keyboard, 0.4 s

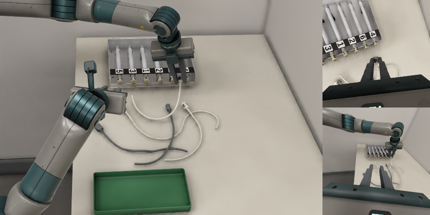R -90 843 1054, 15 49 86, 99 -2 -16, 26. L 112 1009 1342, 24 95 21, 97 -22 -11, 18. Camera 1102, 3 65 76, 100 -5 0

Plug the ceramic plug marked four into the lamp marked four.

R> d42 f38 w70 k6 q1 j9 L> r12 s9 i1 e12 j8 x18
